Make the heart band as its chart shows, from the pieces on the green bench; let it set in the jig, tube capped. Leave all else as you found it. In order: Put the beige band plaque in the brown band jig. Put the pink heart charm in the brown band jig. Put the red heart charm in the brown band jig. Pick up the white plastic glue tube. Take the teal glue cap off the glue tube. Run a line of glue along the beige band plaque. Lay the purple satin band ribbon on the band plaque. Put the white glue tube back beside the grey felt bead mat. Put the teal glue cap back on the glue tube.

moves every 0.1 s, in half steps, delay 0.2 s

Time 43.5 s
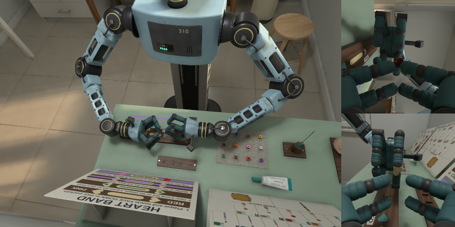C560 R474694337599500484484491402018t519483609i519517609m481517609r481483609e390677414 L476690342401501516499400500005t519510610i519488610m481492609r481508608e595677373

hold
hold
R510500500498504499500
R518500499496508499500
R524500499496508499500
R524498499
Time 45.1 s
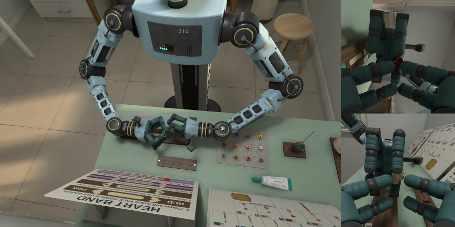C560 R480694336598499481481490402012t519486610i519514609m481514609r481486609e393680414 L476690342401500516500400500005t519510610i519488610m481492609r481508608e594678373

Rt500499500m500495500r500505500
Ri500502500m500495500r500505500
Ri500499500m500500499r500500499
Rt500502499i500497499m500499498r500501498
hold
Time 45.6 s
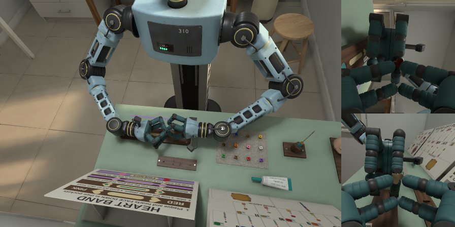C560 R480694336598499481481490402010t519486609i519513609m481507609r481493609e393680414 L476690342401500516500400500005t519510610i519488610m481492609r481508608e594678373

Ri500497499
hold
hold
R499498502m500499500r500501500
R497498503
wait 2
R499500502t500501500m500498499r500502499
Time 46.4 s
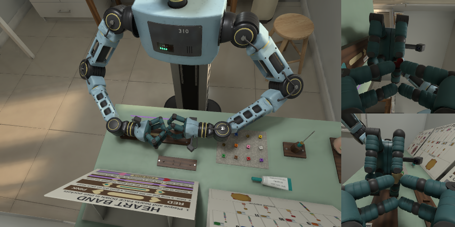C560 R479694336598499481481490402006t519488608i519511609m481507608r481493608e393680414 L476690342401500516500400500005t519510610i519488610m481492609r481508608e594678373

hold
Ri500498499
hold
Rm500499500r500501500 Li500501499
Lt500501500i500500499
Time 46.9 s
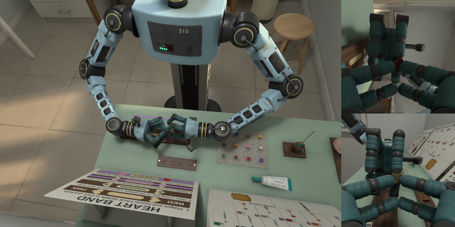C560 R479694336598499481481490402006t519488609i519510609m481507608r481493608e393680414 L476690342401500516500400500005t519510610i519488610m481492609r481508608e594678373

Ri500499500 Lt500502500i500498500m500498500r500502500
Lt500505500i500495500m500495500r500505500
Rm500499500 Lt500509500i500491500m500489500r500510500
Li500494500r500509501
Lr500507501
Rr500501500 Lt500501499
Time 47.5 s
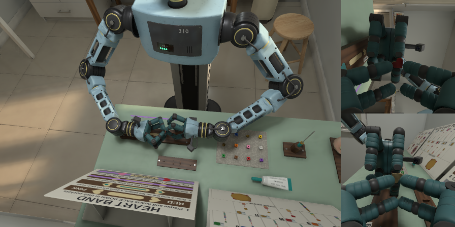C560 R479694336598499481481490402006t519488609i519510609m481507609r481493609e393680415 L476690342401500516500400500015t519515610i519484610m481487609r481513608e594678373

R495498503m500500499 L508498499504500495500
R484500507 L524498496509500489500
R473500512508502509500r500500499 L548498488518498478500
R467500515520502523500m500499500 L573498476526496467500
R470500515531504538500 L596496464535494456500
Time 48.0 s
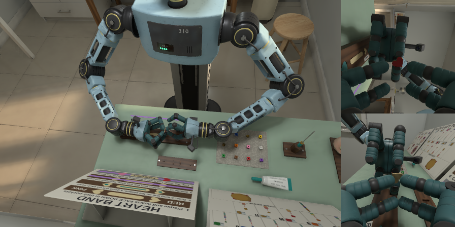C560 R478694336598499481481490402006t519488609i519510609m481507609r481493609e393680415 L477690342401502516498400498022t519519609i519480610m481481609r481519609e596676373

R476500517538504546500 L612498454541492449500
R483500515540506550500e446412475 L622498444544488445500t500509503i500491502m500491503r500509503
R486502514540508550500r500501500 L626498439543484443500t500510504i500491503m500491504r500509504
R487502513538512551500 L625498436543480443500
R490502512538514551500 L625500434542476441500t500503501
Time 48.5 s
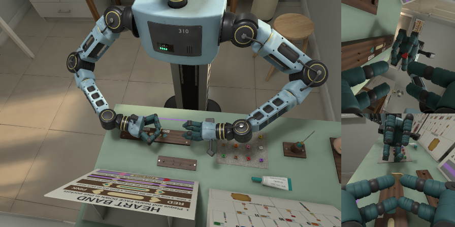C560 R473695339595526481479505402006t519488609i519510609m481507609r481493609e383668415 L496690334405527515470408475026t519521610i519479610m481479610r481521610e608658370

R493504512538518551500 L625502434540472440500
R496506512537520553500 L625502434539468442500m500499500r500501500
R496506512534522553500 L625504431538464440500
R498508512534524553500 L623506430535460441500
R500510510531526553500 L622508431532456438500
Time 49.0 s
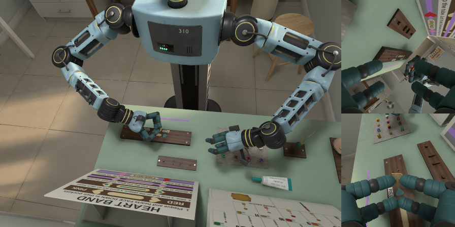C560 R471697341580558484468520408006t519488609i519510609m481507609r481493609e378654407 L518691322418555513447433448040t519528613i519472613m481472613r481528613e613643371

R500512510529526554500 L620508430529454439500
R502514510526528554500t500499500 L620512430526450439500
R502516510525530556500e547470422 L618514430522446438500
R502520510522530556500t500501500 L612520434517444437500
R504524511520530555500t500501500 L604524437513442439500
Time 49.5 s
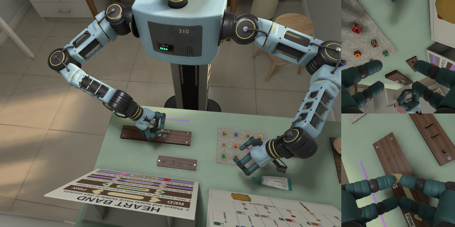C560 R471700343548587491443523421006t519488609i519510609m481507609r481493609e383648395 L546694306445583509448475418040t519528613i519472613m481471613r481529613e612641369

R504532511517530555500 L585528448508448445500
R504540511516528551500t500504500i500495500m500497500r500503500 L561530462505456455500
R504542508510524542500 L537526476501468467500
R502540507t500504500 L519518489
R501530506t500503500i500499500m500499499r500501499
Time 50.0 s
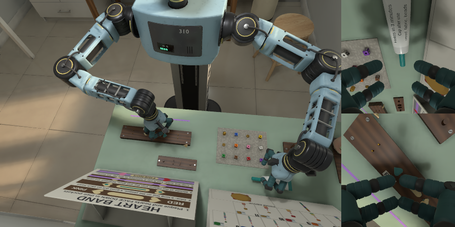C560 R471706345511599498422508438003t519490609i519508609m481507609r481493609e396644380 L566699294478597504477498403040t519528613i519472613m481471613r481529613e608644363

Rt500501500i500499499m500498498r500502498
Rm500497498r500503498
hold
hold
R490476502498494490500t500500499m500498499r500502499 L483484512498508499500t500495496i500505496m500505496r500495496
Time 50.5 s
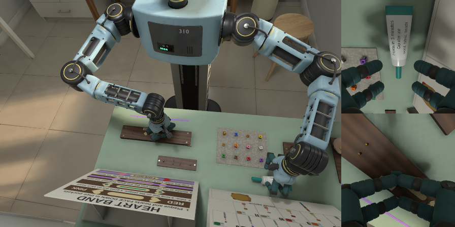C560 R471712346500600500418500443000t519493609i519506609m481506610r481494610e401646376 L569701293486599502485500401040t519528613i519472613m481471613r481529613e607644362

R476452504495486478500t500496500i500503500m500503500r500497500 L461472523497518497500t500491496i500509496m500509496r500492496
R445430507492474463500t500491500i500510500m500509499r500491499 L430466539495528496500t500498499i500501499m500501499r500499499
R417422511487464449500t500489500i500513500m500512499r500488499 L405468555495532493500t500499499i500503498m500503498r500497498
R393424512482458439500 L386478565495534493500t500497499i500503499m500504499r500496499
R380428512476456434500m500506500r500494500 L378486569497534495500t500497499i500504498m500504498r500496498
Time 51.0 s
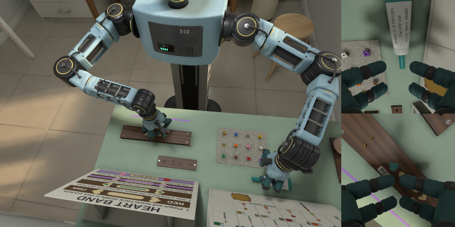C560 R467705346513599498424509436009t519486609i519512609m481511610r481489609e394644381 L563698296487599501475498403030t519523610i519477610m481476610r481524610e607644362

R378440512472458436500 L377492570497534495500t500497499i500505498m500505498r500495498
R386450511468462438500 L376496572498534496500t500500501i500500501m500501500r500499500
R404464508467468445500 L377502570497532495500t500499499i500502499m500502499r500498499
R425474504469474452500 L376504572498532496500t500499500i500500501m500499501r500500501
R453484501478484467500 L377508570498532496500
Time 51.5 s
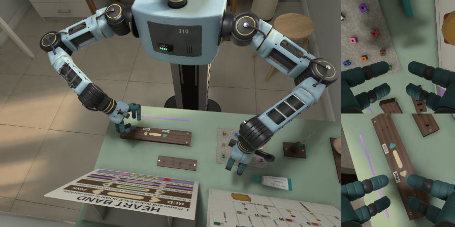C560 R445692348555583492453523415023t519480609i519519609m481519609r481481609e373642413 L538696310492600501453497412023t519520609i519481608m481481608r481519608e603647358

L377512570498532496500t500500501
L378516569498532496500
L378520569498534496500
L386524565498534496500
L398528560498532496500
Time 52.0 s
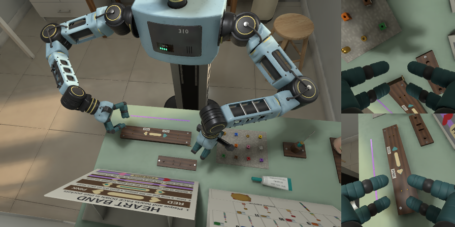C560 R438689348570571488465520408023t519480609i519519609m481519609r481481609e371641425 L514698323496600500435498424022t519520609i519481609m481480609r481519609e589655348

L422532546498528496500
L448532533498524496500
L472524519
L488514511500508500500
hold
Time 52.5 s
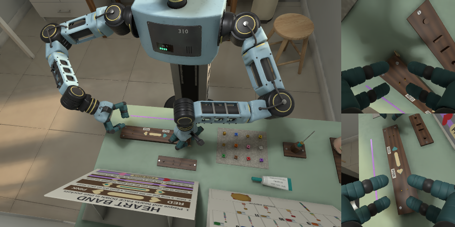C560 R438689348570570488465520408023t519480609i519519609m481519609r481481609e371641425 L496704333500600500421500439022t519520609i519481609m481480609r481519609e572661342

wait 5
R503500503 L503498500
hold
hold
L511506493500506500500t500509503i500491503m500491503r500509503
L520514485500512500500t500509504i500491504m500491504r500509504
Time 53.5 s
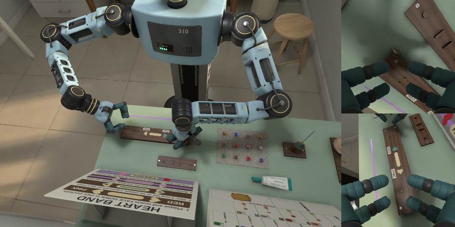C560 R438689348570570488465520408023t519480609i519519609m481519609r481481609e370641425 L495705334500600500419500441022t519520609i519481609m481480609r481519609e571661342

L529524480500516500500i500492503r500508503
L532528477500518500500
L529530480500516500500t500501500
L523526485500512500500
L515518491500508500500
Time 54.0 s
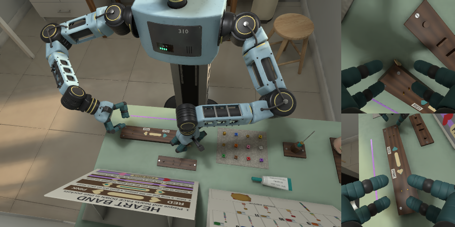C560 R438689348570570488465520408023t519480609i519519609m481519609r481481609e371641425 L499709330500600500415500448040t519528613i519472612m481472613r481528613e574661343

hold
hold
hold
hold
L502510501
L502522501
